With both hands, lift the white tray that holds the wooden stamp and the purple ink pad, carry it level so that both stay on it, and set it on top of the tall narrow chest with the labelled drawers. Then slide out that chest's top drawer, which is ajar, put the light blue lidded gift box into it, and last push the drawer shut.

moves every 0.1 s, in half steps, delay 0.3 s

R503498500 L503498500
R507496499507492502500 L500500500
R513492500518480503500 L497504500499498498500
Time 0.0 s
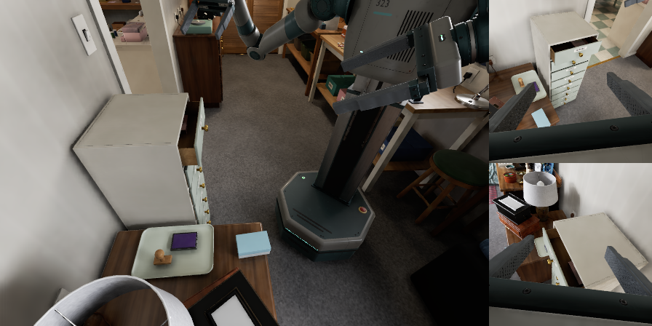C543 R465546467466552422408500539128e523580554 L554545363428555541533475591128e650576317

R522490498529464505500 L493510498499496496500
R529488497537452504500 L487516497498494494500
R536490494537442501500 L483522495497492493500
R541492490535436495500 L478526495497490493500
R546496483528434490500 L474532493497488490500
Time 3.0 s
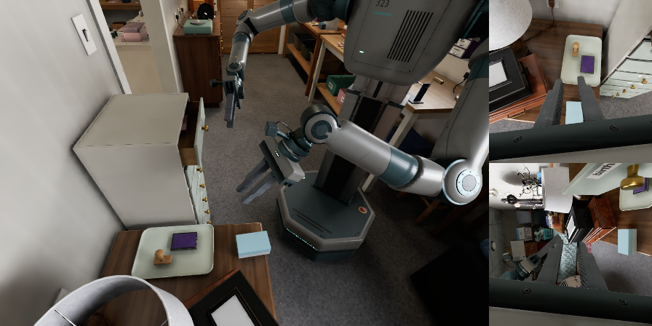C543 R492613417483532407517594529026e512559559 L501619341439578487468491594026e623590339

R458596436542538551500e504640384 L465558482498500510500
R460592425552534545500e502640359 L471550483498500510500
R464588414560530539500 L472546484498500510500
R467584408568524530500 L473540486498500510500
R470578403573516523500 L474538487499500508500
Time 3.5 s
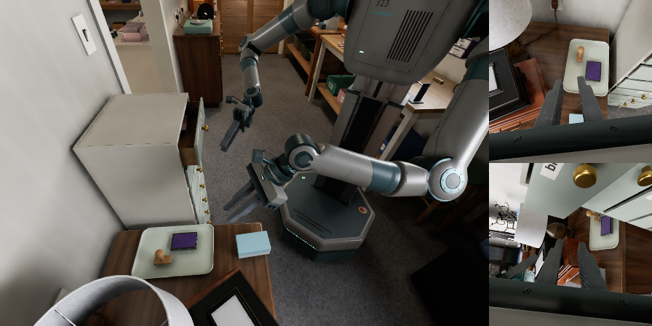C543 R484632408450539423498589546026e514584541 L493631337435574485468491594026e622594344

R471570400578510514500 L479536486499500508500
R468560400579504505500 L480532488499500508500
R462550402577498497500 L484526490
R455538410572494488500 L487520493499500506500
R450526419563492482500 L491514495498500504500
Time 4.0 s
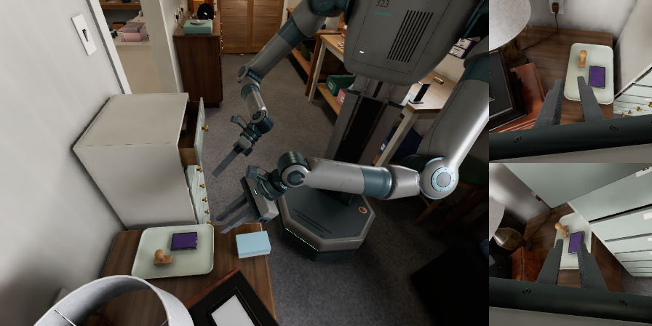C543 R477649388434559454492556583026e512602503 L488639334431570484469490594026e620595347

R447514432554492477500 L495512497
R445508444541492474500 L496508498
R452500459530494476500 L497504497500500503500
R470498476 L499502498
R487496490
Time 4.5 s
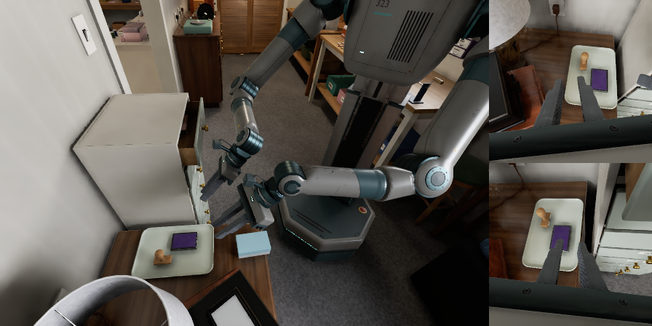C543 R465655371444581483491515598026e504597470 L485643333429568484469490594026e619596349

hold
hold
hold
hold
hold
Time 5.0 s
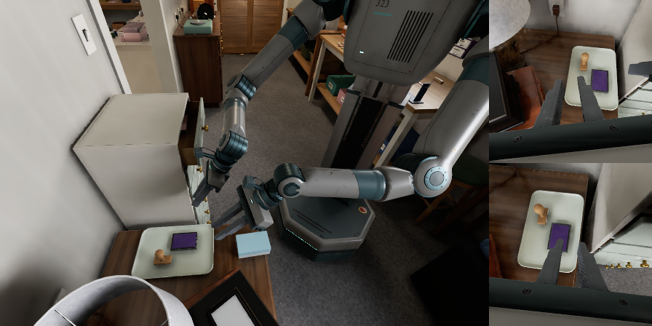C543 R462655369448584486491511599026e502594463 L485644333428568484469489594026e619596349

R503496500 L504494502
hold
hold
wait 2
R503500500 L503500500
R503510500e502514493 L503510500e496510501
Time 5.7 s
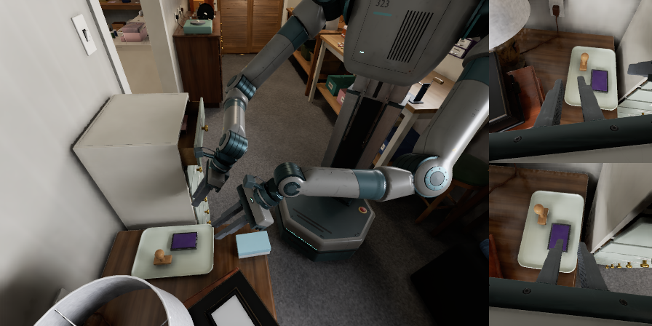C543 R462655369448584486491511599026e502594464 L485643333428568484469489594026e619596349

R503524500e502530493 L503524500e496526501
R503542500e502546493 L503542500e496542501
R503556500e503554495 L503556500e497552503
R503564500e505558493 L503562500e495554504
R503560500e505558493 L503560500e495554504
R503556500e503556495 L503556500e496552501
R501552502e501554494 L503554500e496552501
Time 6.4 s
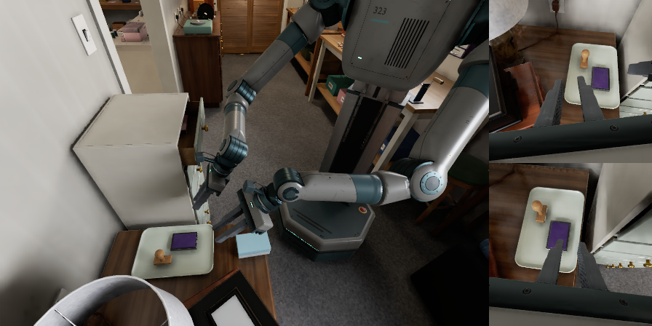C543 R463664369448584486491511599026e503602463 L485652333428568484469489594026e619604350

R501550502e501554494 L503550500e496552501
R501550502e501552494 L503550500e496552501
R500548500e501552494 L503550500e496550501
R503548500e501552494 L503550500e494550499
R502548499e501552494 L503550500e494550499
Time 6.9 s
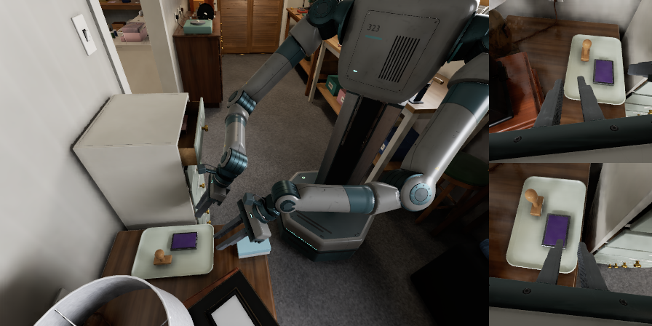C543 R463675369448584486491511599026e503613463 L485663333428568484469489594026e619615350

R503550500e501552494 L503550500e494550499
R503550500e501552494 L503548500e496550501
R501546502e499550496 L503544500e496550498
R501534502e496548495 L501534502e496546495
Le496530495
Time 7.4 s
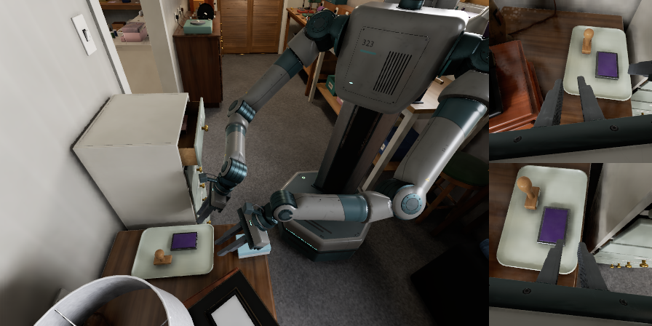C543 R463685369448584486491511599026e503623463 L485673333428568484469489594026e619625350

hold
hold
hold
hold
R495514509500502500496
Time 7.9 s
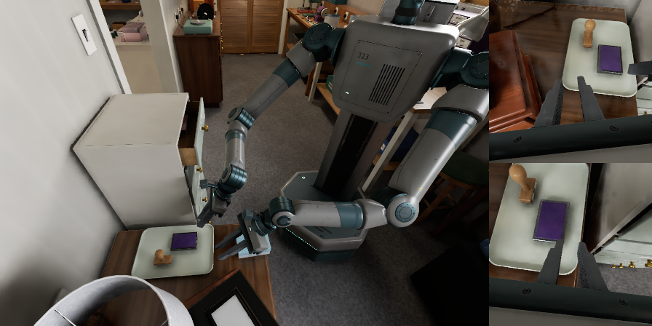C543 R463690369448584486491511599026e503629464 L485678333428568484469489594026e619631349

R489526519500502500494
R485536523
R488538520 L503498500
R492536512
R497534505
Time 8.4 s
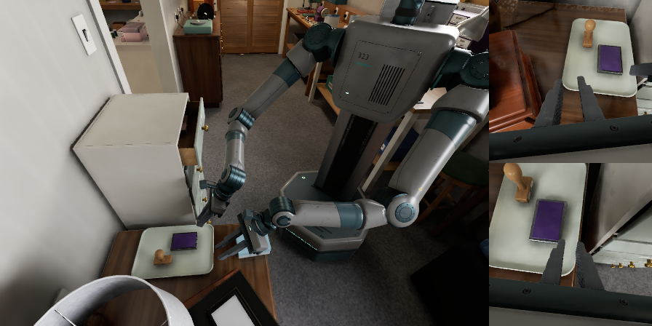C543 R461695372448584487492511599020e503630465 L485679333428568484469489594026e619631349

R500528500
R502522499
R503514500
R503508500
R503504500
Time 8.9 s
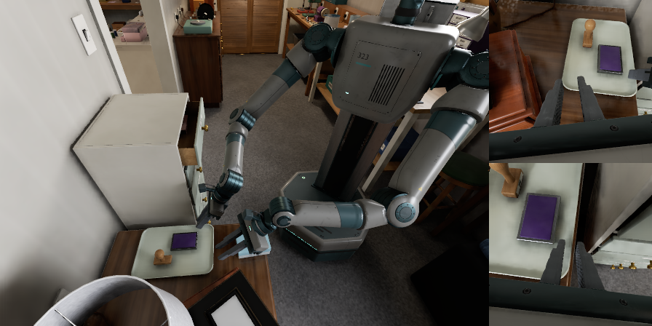C543 R460701373448584487492511599020e504631465 L485679333428568484469489594026e619631349

hold
R503500500500500500480
hold
R501500502
hold
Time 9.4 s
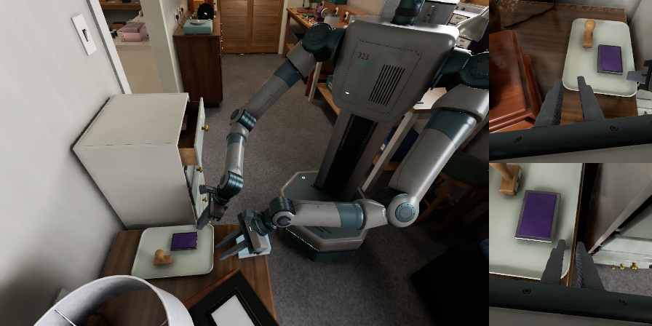C543 R460702372448584486492511599015e505632465 L485679333428568484469489594026e619631349

R501502502
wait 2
R507500505504496502500
R515498509504490502500
R524498514504484502500
R532498518503480500500 L501498502
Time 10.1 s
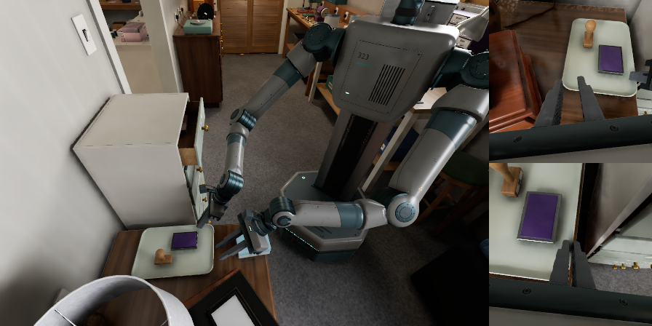C543 R460701372448584485492512599005e505632466 L485679333428568484469489594026e619631349

R535498518503476500500 L498508501
R536498519504476502500 L494522502
R534498516504476502500 L491536502
R531498516504480502500 L490544503
R526498513503482500500 L488542504500502500500
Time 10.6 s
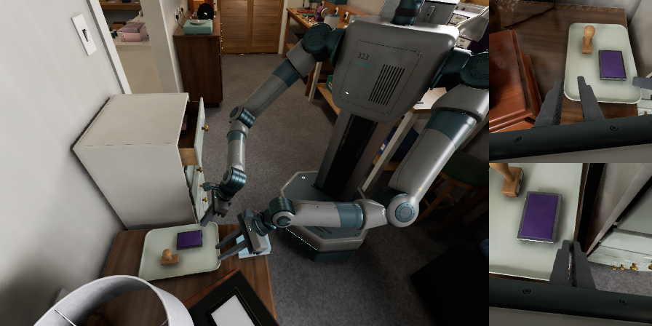C543 R465701375450584479479512597005e503632474 L485680333428568484469489595026e618631350

R522498511504486502514 L491536505
L494524502
hold
hold
R501496502500498500500 L503498500
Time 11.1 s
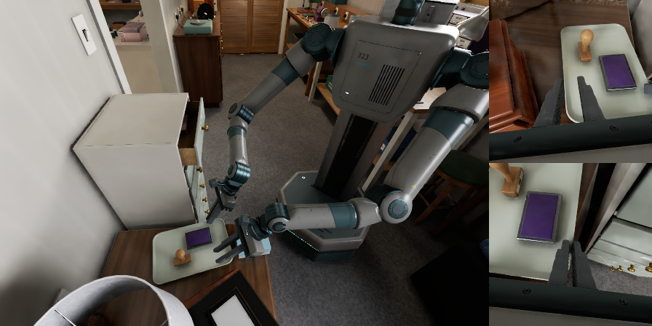C543 R470702378453584474469511594019e502631479 L483688334428568485470489595026e615631353

hold
R501498502
hold
hold
R485492494499502508500 L502502499
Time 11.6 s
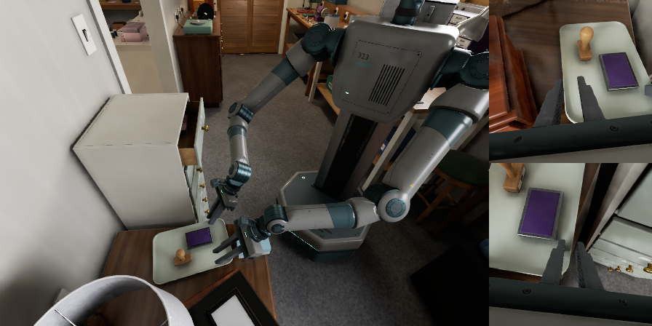C543 R470701378453584474467511594019e502631480 L482689334428568485470490595026e615631353

R466488489495502517500 L499506496
R442484483493504526500 L499510493
R427484480491506533500 L498510491498500501497
R416482476490506539500 L501512492
R412480474490506544500 L499512493500500503500
R410480475490506544500 L501512492
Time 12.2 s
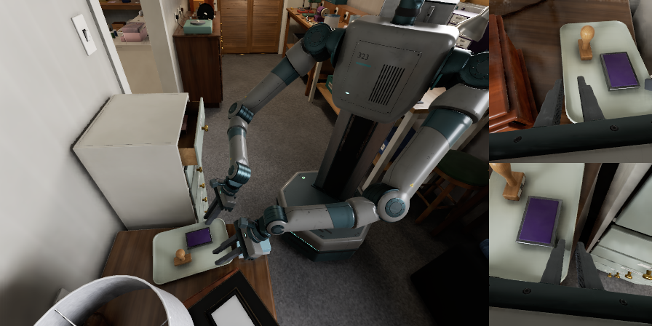C543 R464700376445579473468510594019e502632478 L482690333428568485470490595023e614631354

R415480474488506543500 L499512493
R421482476490506539500 L499512493
R430482480491506536500 L499512493498502501497
R439488482492504532500 L501512494
R449494485494502528500 L500514497
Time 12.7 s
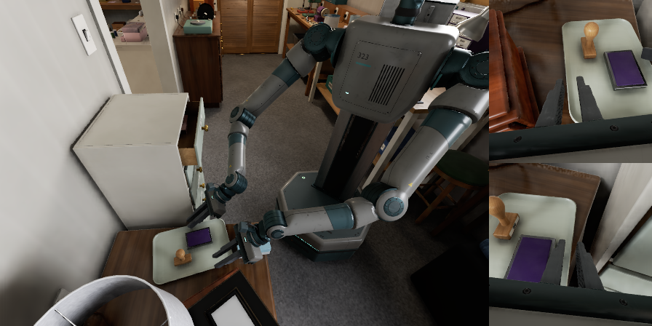C543 R445697370423557471470508595019e505634471 L481693331427567485470489595023e613631354

R467506488495502519500 L500520500
R482518494 L500528500
R495522497 L501528502
R499520498 L503524500
R502516499 L503516500
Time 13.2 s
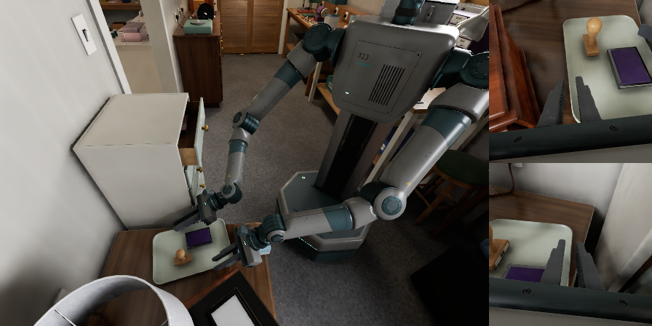C543 R435697367414542470470507595019e509635464 L481697330427567485471490595020e611630355

R503510500 L501508502
R501504502 L501504502
hold
hold
R503500500500500500480 L503498500500500500480
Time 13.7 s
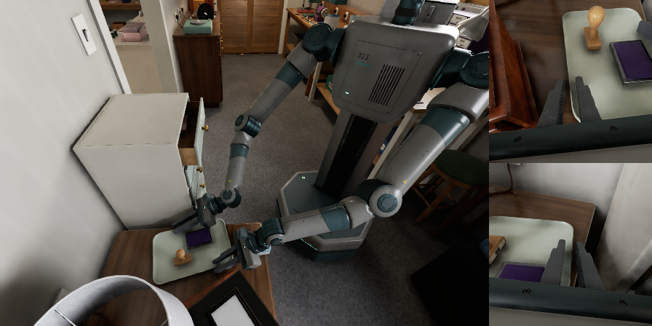C543 R435700367414541470470507595019e510636462 L481701330427567485471490595020e610630357

hold
R501502502
hold
hold
R504500499 L500498503
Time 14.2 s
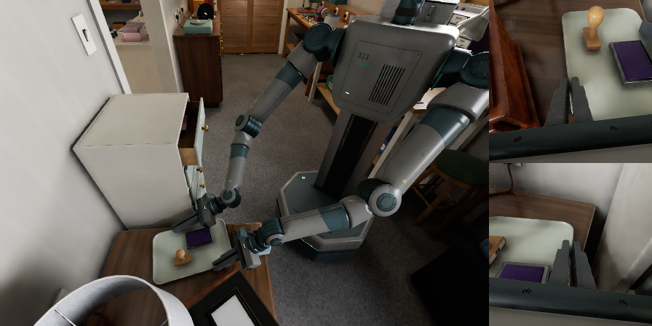C543 R435700367414541470470508595006e510636462 L481701330427566485471489595006e609630357

R507500497 L497498505
R509498495 L495498507
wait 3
R512488496503502500500 L498486507
R514476499503504500500 L499474506500502500500
R518460501503506500500 L499458506498506501500
R520442502501506502500 L501440504498508501500
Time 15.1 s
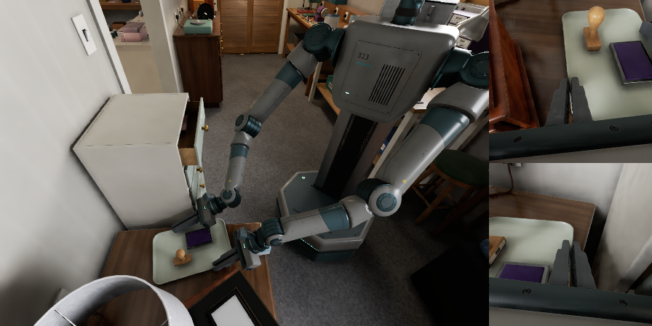C543 R435700367414541470470508595006e511636462 L481701330427567485471489595006e609630357

R527430504501508502500 L503428503498510501500
R531420506501510502500 L504418502498512501500
R536408509501514502500 L505406503498514501500
R540398511501516502500 L507396502498516501500
R540388511501516502500 L507386502500516503500
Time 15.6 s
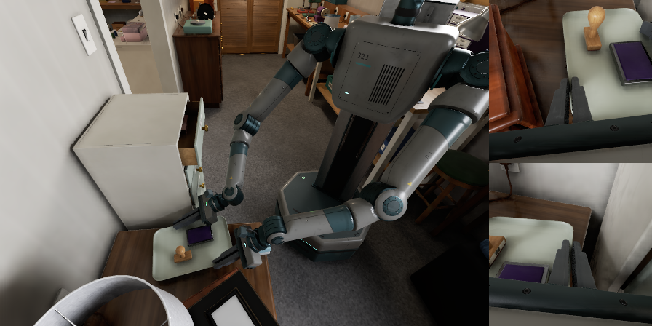C543 R438691369412541474475508597006e509636466 L482692330427567489475489596006e614629351

R539380510501514502500 L505380503500516503500
R532376508501512502500 L504374505498514504500
R527372504 L502372506
R518372501501506502500 L499370508497508503500
R513372497 L498370507
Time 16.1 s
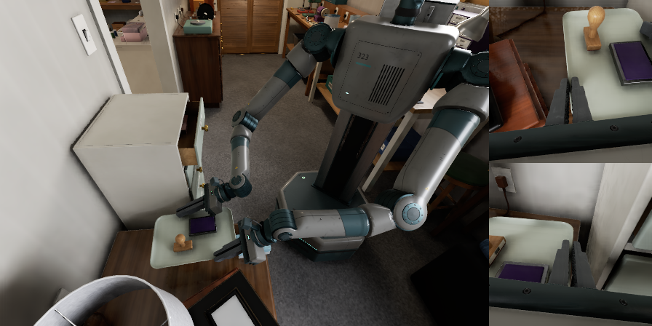C543 R444673371410541483484507598006e506634468 L484674329426567495484489598006e619623340

R509376495 L496372508
R507380497 L496378508
R507386497 L498386510500502503500
R507392497 L496392508
R508400494 L496400508
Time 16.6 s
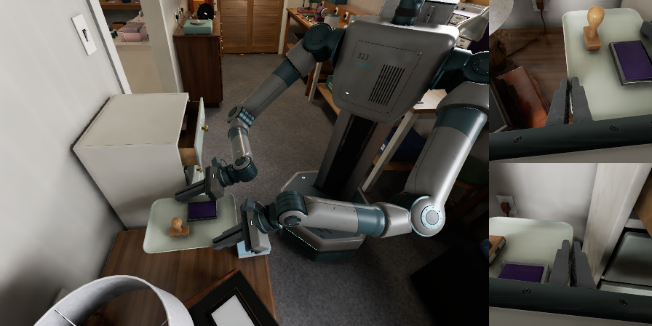C543 R446647372410540485487508599006e501628467 L484648329426567497487490599006e619615333

R508408494 L496406508
R508418494 L498416510
R507426497 L498422510
R507434497 L498432510
R507442497 L498440510
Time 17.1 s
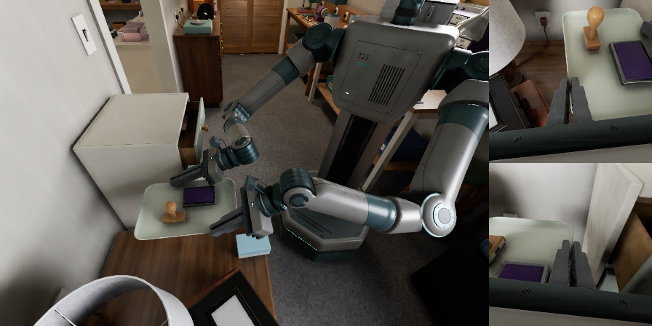C543 R446629372410540486487507599006e496622464 L484630329426567498487489599006e616607328

R509460495 L498458510
hold
R508486494
L498488510
hold
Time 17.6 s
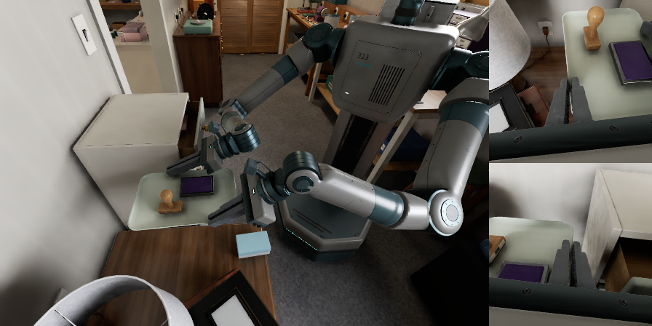C543 R446620373410540486488507599006e494619462 L484621329426567498487489599006e615603327

hold
R507490497 L498488510e494490499
R507478497e500480490 L498478510e494478499
R507462497e498464488 L498460510e493464501
R509444495e498450488 L498442510e491450502
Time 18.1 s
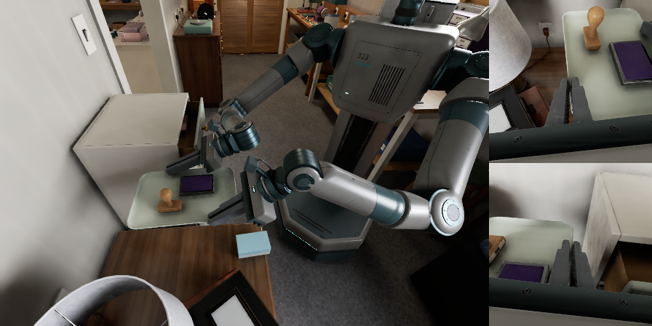C543 R446620372410540485487508599006e494618462 L484620329426567498487489599006e615602326

R509430495502500499500e499442486 L498428510e491440502
R509428495e499438486 L498424510e491436502
R509432495e500440487 L498428510e493438503
R507434497e501440489 L498432510e493442503
R507438497e502442490 L498436510e494444505
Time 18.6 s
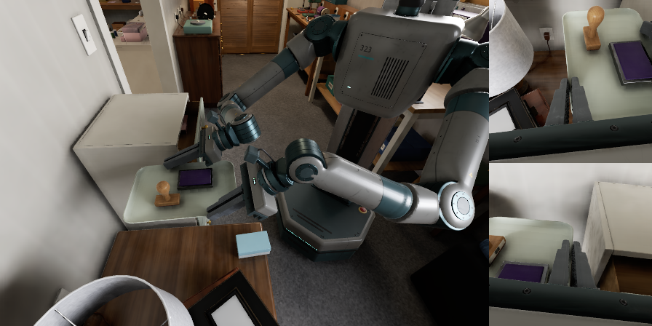C543 R446609372410540486488507599006e493609462 L484610329426567498487489599006e615593326

R507436497e502442490 L498434510e494442505
R509436495e501440489 L498434510e494442505
R509438495e501442489 L498434510e494442505
R508446494e504446492 L498444510e495448507
R508462494e507460492 L496460508e495460507
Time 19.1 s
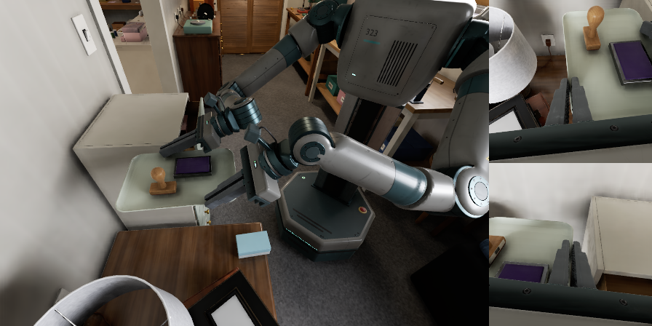C543 R446597372410541486488507599006e493598462 L484598329426567498487489599006e615581326

Re505476491
R509490495
hold
hold
hold
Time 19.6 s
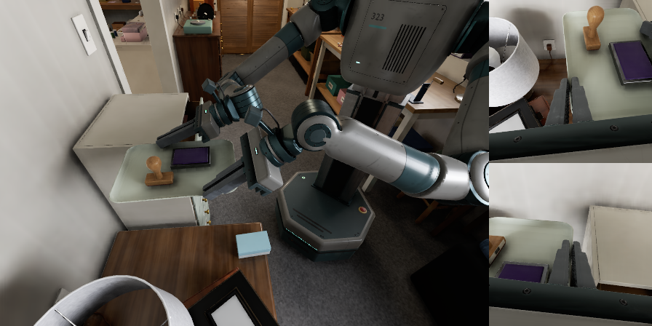C543 R445592372410541486488507599006e494590462 L484593328426567498487489599006e615574326

R509492498 L497490513
R502494509 L492490522
R495496522 L484492534
R485496538 L473492550
R478496552 L465494565
R470496565 L458494578
